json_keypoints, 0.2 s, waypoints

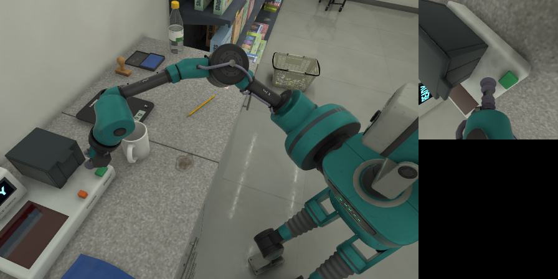R 640 -372 85, 50 -16 -85, -87 -8 -49, 40. Camera 558 69 627, -33 -56 -76, -90 44 7
{"arm": {"points": [580.2, -352.7, 187.5, 666.3, -369.5, 100.3, 614.4, -374.3, 70.6]}}

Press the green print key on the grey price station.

{"arm": {"points": [579.0, -352.3, 187.6, 665.3, -369.2, 100.5, 613.4, -374.0, 70.7]}}
